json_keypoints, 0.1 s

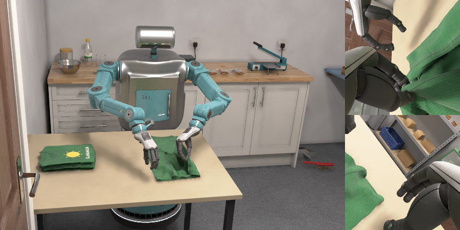R 746 -111 68, 11 4 -99, 94 33 12, 45, tips 15 17 124, 21 77 126, 4 77 125. L 708 52 67, 39 4 -92, -38 92 -12, 0, tips 15 -40 124, 21 -54 125, 4 -54 125. Base. Camera 2232 -377 856, -91 22 -35, 21 98 5
{"right": {"points": [732.1, -115.6, 186.9, 715.4, -121.2, 63.8, 776.2, -100.0, 71.7], "thumb": [15.1, 17.2, 124.4], "index": [21.1, 77.0, 125.6], "middle": [4.3, 77.0, 125.3]}, "left": {"points": [661.7, 47.7, 178.0, 704.5, 61.5, 66.3, 712.0, 43.1, 68.7], "thumb": [15.4, -40.3, 123.9], "index": [21.3, -54.1, 125.2], "middle": [4.3, -54.0, 124.6]}, "base": [0.0, 0.0, 0.000]}

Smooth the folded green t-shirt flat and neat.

{"right": {"points": [732.0, -115.3, 186.9, 715.3, -120.9, 63.8, 776.1, -99.7, 71.7], "thumb": [15.2, 17.4, 124.3], "index": [21.0, 77.1, 125.5], "middle": [4.3, 77.7, 124.9]}, "left": {"points": [657.4, 52.4, 182.6, 704.9, 64.2, 72.6, 711.0, 45.3, 75.0], "thumb": [15.5, -47.1, 122.0], "index": [20.9, -49.6, 123.4], "middle": [4.3, -53.7, 124.6]}, "base": [-0.1, 0.0, 0.000]}
